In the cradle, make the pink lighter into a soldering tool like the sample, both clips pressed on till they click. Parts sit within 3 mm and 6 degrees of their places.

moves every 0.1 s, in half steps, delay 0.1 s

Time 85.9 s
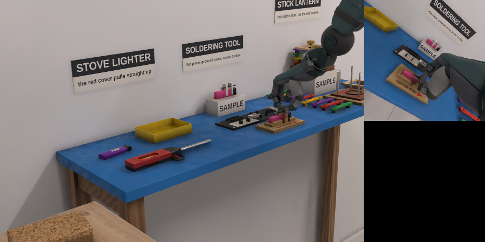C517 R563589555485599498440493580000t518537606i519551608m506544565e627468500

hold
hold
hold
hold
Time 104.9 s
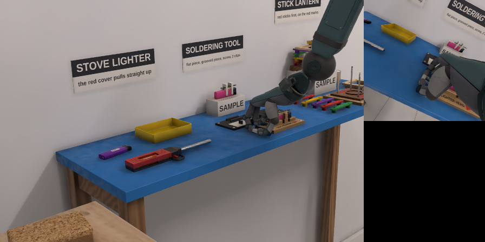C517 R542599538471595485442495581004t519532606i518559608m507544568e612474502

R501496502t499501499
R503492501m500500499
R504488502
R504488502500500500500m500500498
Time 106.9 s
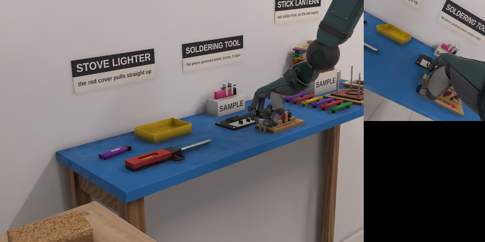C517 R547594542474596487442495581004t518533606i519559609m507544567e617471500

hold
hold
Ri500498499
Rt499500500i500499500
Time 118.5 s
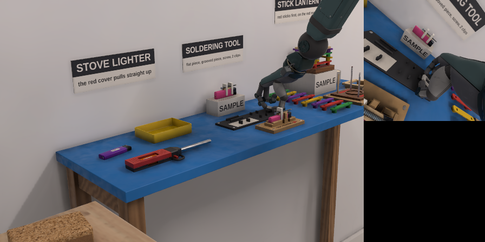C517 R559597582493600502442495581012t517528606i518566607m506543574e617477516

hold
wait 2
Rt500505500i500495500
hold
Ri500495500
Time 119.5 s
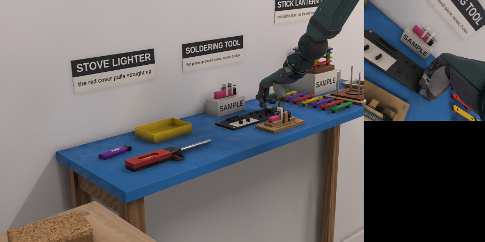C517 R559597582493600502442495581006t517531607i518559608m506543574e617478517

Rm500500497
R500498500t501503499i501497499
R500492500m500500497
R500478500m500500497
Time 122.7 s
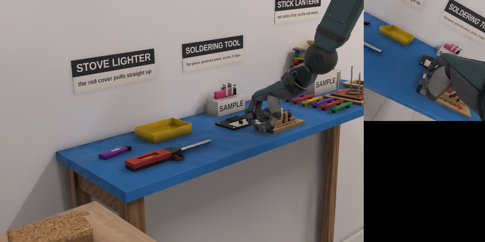C517 R544596540473595486442495581003t517533606i518559608m506544567e615472501

R510496508502500499500
R510498508
R506498506
hold
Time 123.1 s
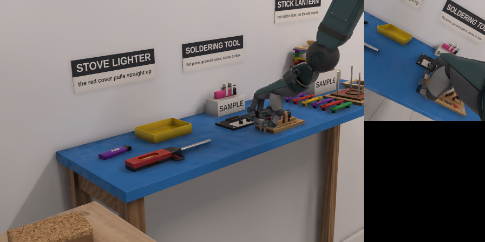C517 R546595541473595487442495582003t518533606i518559608m506544567e617472501

R502500503500500500500
hold
hold
hold
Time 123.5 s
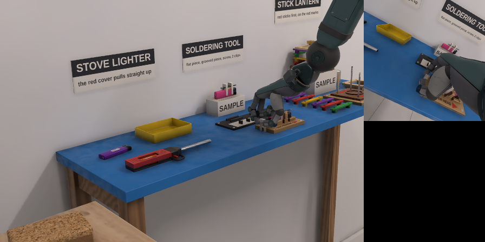C517 R546595541473596488443495582004t518533606i518559608m506544567e617472501

hold
R503502501
R504502502501500497500
hold
R501502502500500500500
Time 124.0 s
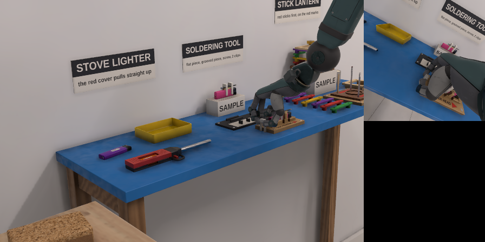C517 R547595542474596488442495582004t519533606i518559608m506544567e617471501

hold
hold
Rt499501500i501498499
Rt499500500i500499500
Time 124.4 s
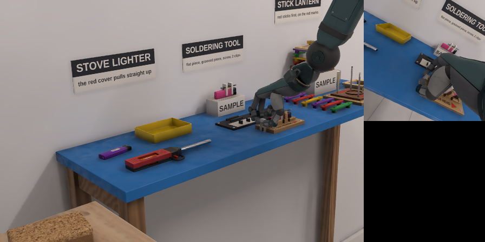C517 R547595542474596488442495582004t519533606i518559608m506544567e617472501

Rt500498500i500502500
Rt499495501i499505500
Rt499493501i499508500m500500502
Rt498495500m500500504
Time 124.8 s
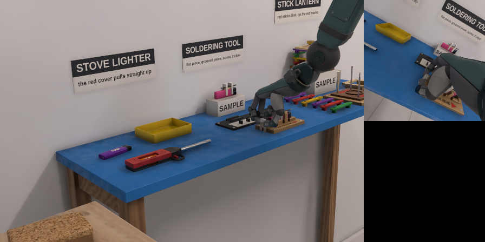C517 R547595542474596488442495582009t519529607i518562608m506544567e617472501

R499498498t499499499m500500505
Rt499501499m500500505
hold
Ri500499500
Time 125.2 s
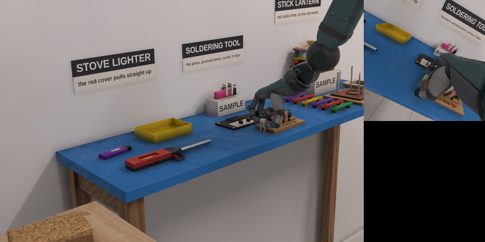C517 R547595542474596488442495582014t518527606i517567608m506543573e617472501

Rm500500501
hold
hold
hold
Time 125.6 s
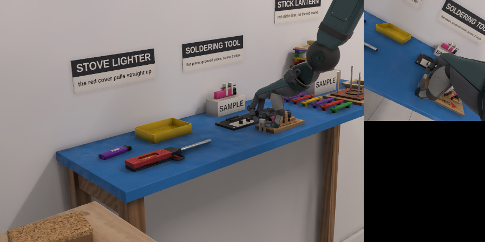C517 R547595542474596488442495582013t518527606i517566608m506543574e617472501

hold
hold
hold
hold
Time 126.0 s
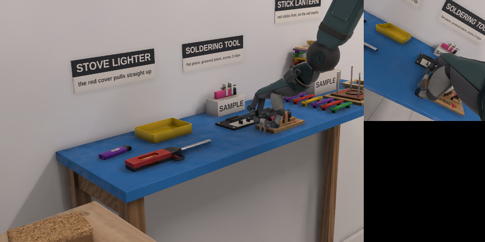C517 R547595542474596488442495582013t518527606i517566608m506543574e617472501

hold
hold
hold
hold
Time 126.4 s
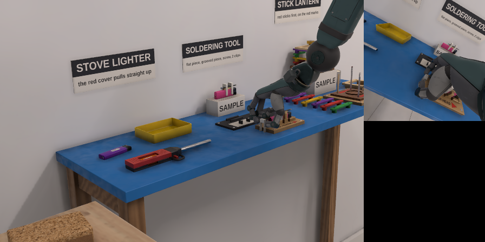C517 R547595542474596488442495582013t518527606i517566608m506543574e617472501

hold
hold
hold
hold
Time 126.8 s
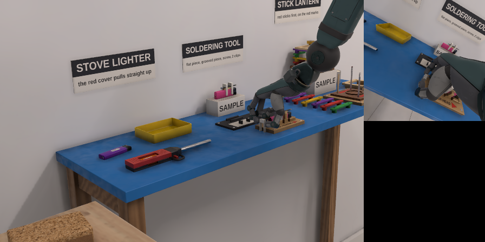C517 R547595542474596488442495582013t518527606i517566608m506543574e617472501

hold
hold
hold
hold
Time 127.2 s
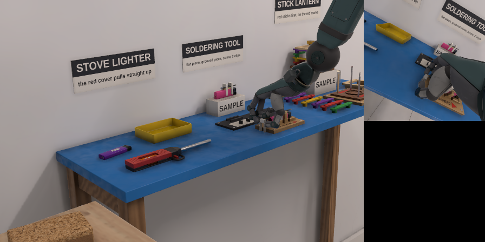C517 R547595542474596488442495582013t518527606i517566608m506543574e617472501

R500500500502498499500
R500498500503496498500
R502498499506492494500
R502496499508486490500
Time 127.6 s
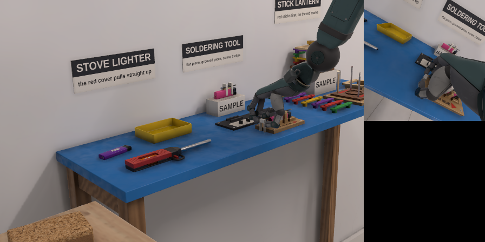C517 R547595542475596489440494580013t518527606i517566608m506543574e617471501

R500494500511482488500
R500494500511480488500
R500496500509486492500
R500496500507492496500
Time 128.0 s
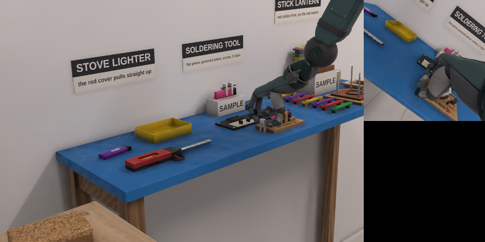C517 R547594542484599494430493571013t518527606i517566608m506543574e618471500

R500498500503496498500
R500500500502498499500
R500500500
hold
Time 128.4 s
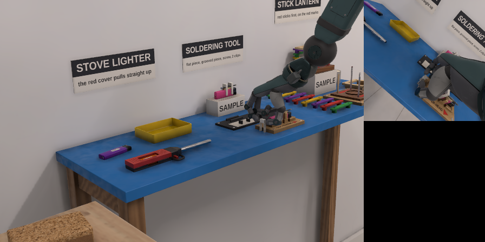C517 R547594542486599496428493569013t518527606i517566608m506543574e618471500

hold
hold
hold
hold
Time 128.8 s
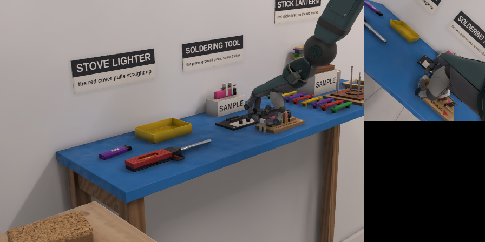C517 R547594542486599496428493569013t518527606i517566608m506543574e618471499

Rt500505500i501495499
hold
Ri501495500
Rt500502500i500495500
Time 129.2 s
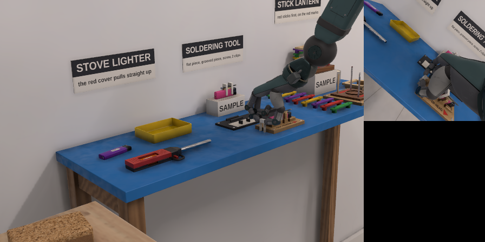C517 R547594542486599496428493569006t518531606i518562607m506543574e618471499

Rt500502500i500496500
Rt500499500i500499500
Rt500500499i500499499m500500499
Rt500502498i500497498m500500497
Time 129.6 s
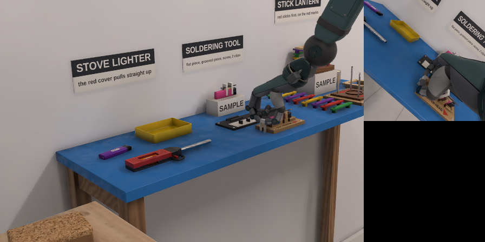C517 R547594542486599496428493569006t518531606i518560608m506543574e618471499

R500498500t501504498i501495498
R500492500i501496498m500500497
R500482500t500505498i501494498m500500497
R500466500m500500497
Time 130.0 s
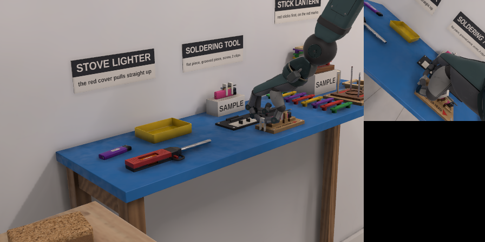C517 R547592542486599496428493569004t518533606i518559607m506543570e619470499

R504448502m500500497
R514432510500504500500m500500497
R530436521500510500500
R554464539499516498500m500500497
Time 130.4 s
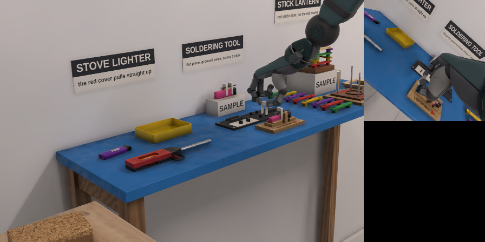C517 R550579544485599496430493571003t518533606i518559608m507543566e630466492

R567492552499520498500
R567512552500520500500
R555524541500516500500m500501498
R529526524
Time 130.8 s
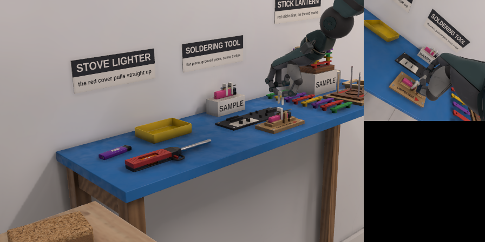C517 R563580554485599498441493580003t518533606i518559608m507544564e633465493

R511522510
R504514502500500500500
hold
R501502502
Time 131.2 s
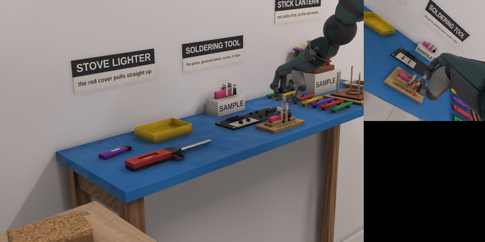C517 R564583555486599498442493581004t518533606i518559608m507544563e631466495

R501500502
hold
R501500502500500500500
R500500500
hold
R500500500502498499500
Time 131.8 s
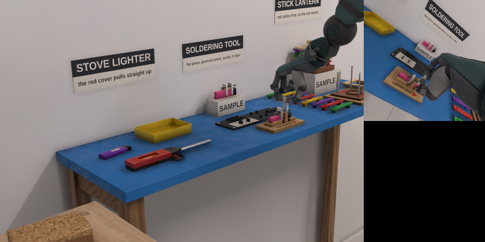C517 R564584555486599498442493581004t518533606i518559608m507544563e631466495

hold
R499500503502498499500
R499502503
R500504500501498497500
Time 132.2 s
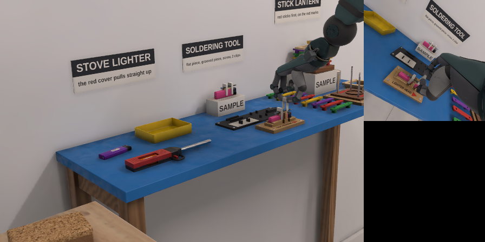C517 R564584556486599499440493580004t518533606i518559608m507544563e631466496

R500508500
R500510500500500500500
R500510500
R502508499
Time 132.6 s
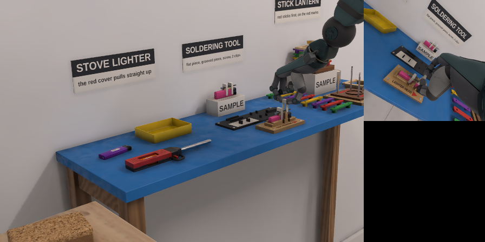C517 R564585556487599499440493580004t518533606i518559608m507544563e630467497

R502508499
R500510500
R498510501
R498508501
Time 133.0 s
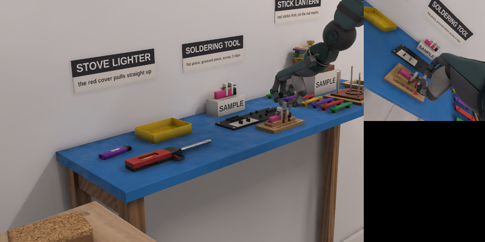C517 R564587555487599499440493580004t518533606i518559608m507544563e628467498

R500508500
R500508500
R498506501
hold
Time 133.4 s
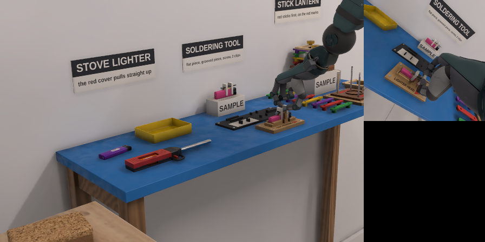C517 R564589555487599499440493580004t517533606i518559608m507544563e627468499

R501500502
hold
Rt500504498i501493496m500501500
hold
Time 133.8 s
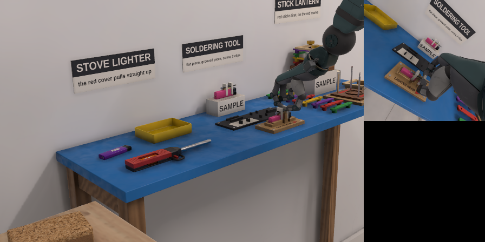C517 R564589555487599499440493580004t517533606i518559608m507544563e627468499

hold
hold
hold
Rt500503499i501494497
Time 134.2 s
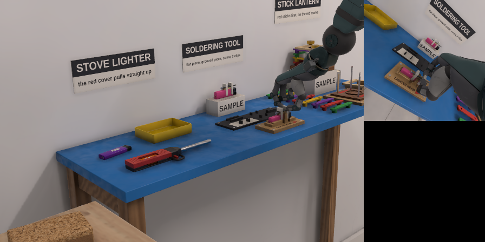C517 R564589555487599499440493580004t517533606i518559608m506545563e627468499

Rt500501500i500498499
Rt500499500i500501500
Rt500497501i500503500
Rt500495500i500505500
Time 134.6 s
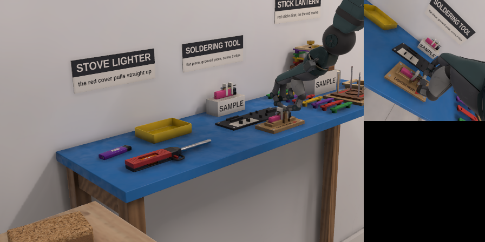C517 R564589555487599499440493580006t517532607i518560608m506545563e627468499

Rt500495501i499504500
Rt500498499i499504499m500499503
Rm500498507
Rm500498507
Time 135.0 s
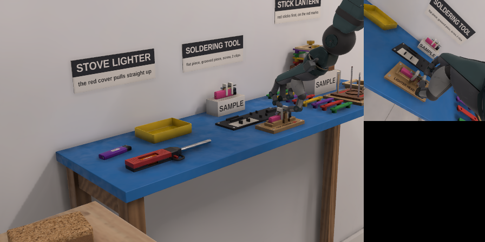C517 R564589556487599499440493580012t517528607i517565608m506545564e627468499

R500496500m500499507
R500490500m500500505
R500484500503494498500
R500482500506490494500
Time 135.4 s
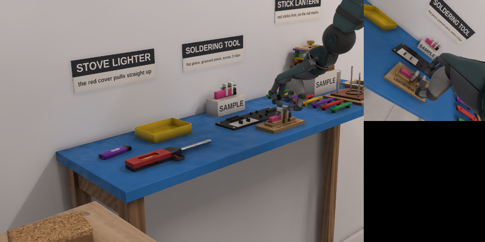C517 R564588556487599499439493579012t517528606i517566607m507543573e629467498

R502486499508484490500
R502490499510480486500m500500501
R502494499510482489500
R500498500506488494500
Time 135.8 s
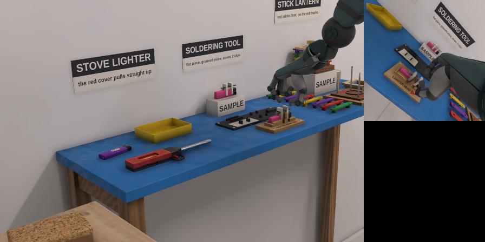C517 R565585556495600505429493571012t517528606i517566607m507543574e630466496

R500500500502494496500
hold
hold
Rt500504500i500496500
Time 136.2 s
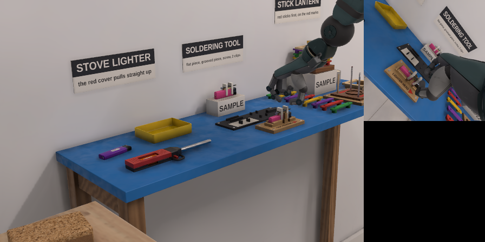C517 R565585556497600507427493568012t517528606i517566607m507543574e630466496

Rt500505500
Ri500495500
Ri500495500
Ri500495500
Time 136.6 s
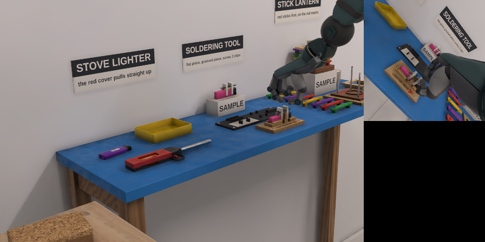C517 R565585556497600507427493568004t517533606i518561608m507543574e630466496

Rt500502500i500495500
Rt500502500i500495500
Rt500503500i500495500
Rt501503500i501495500
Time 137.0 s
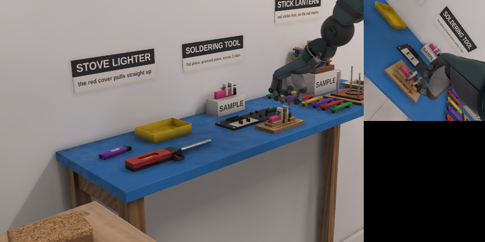C517 R565585556497600507427493568000t517535606i519555608m507543574e630466496

Rt500503500
Rt500503500
Rt500503500i500499500
Rt500504500
